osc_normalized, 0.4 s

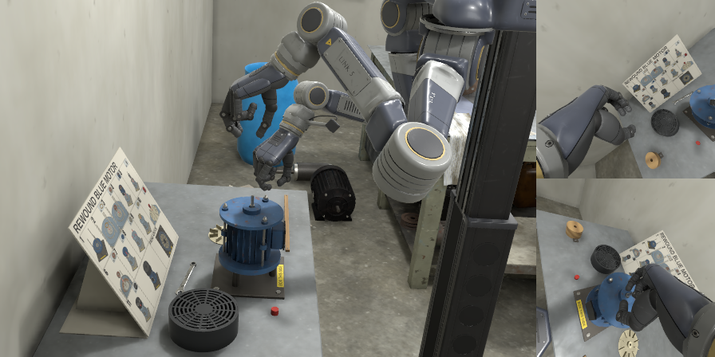R 378 -3 251, 1 0 -100, 73 68 1, 10, tips 17 29 106, 18 65 108, 6 43 74, -10 40 66, -21 39 59. L 435 218 481, 3 1 -100, -99 11 -2, 26, tips 15 -27 124, 24 -67 125, 7 -67 125, -10 -40 66, -21 -39 59. Base. Camera 406 1308 898, -1 -90 -43, -100 -2 5

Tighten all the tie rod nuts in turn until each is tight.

[0.044, -0.270, -0.103, -0.008, 0.005, 0.667, 0.80, 0.000, 0.000, 0.000, 0.000, 0.000, 0.000, 0.000, 0.000, 0.000, 0.000, 0.000, 0.000, 0.000, 0.000, 0.000, 0.000, 0.003, 0.000, 0.000, 0.000, 0.000, 0.45, 0.000, 0.000, 0.000, 0.000, 0.000, 0.000, 0.000, 0.000, 0.000, 0.000, 0.000, 0.000, 0.000, 0.000, 0.000, 0.000, 0.000, 0.000]
